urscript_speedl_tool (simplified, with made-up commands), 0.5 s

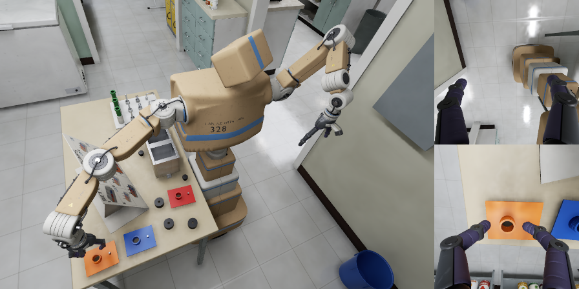R -398 1022 242, 0 100 0, 90 0 44, 51, tips 0 -34 146, 0 34 147. L 516 750 672, 0 100 0, -91 0 -41, 126, tips 0 75 146, 0 -74 147. Base. Camera 1093, 8 78 63, 100 -10 0

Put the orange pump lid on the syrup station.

right: speedl(in_tool([-0.002, 0.001, 0.001, 0.00, 0.00, 0.00]), a=5)
right: rq_move(150)
right: set_thumb([0.000, 0.000, 0.000])
right: set_index([0.000, 0.000, 0.000])
left: speedl(in_tool([0.003, 0.000, 0.001, 0.00, -0.01, 0.00]), a=5)
left: rq_move(0)
left: set_thumb([0.000, 0.000, 0.000])
left: set_index([0.000, 0.000, 0.000])
set_base([0.047, 0.003, -0.001])
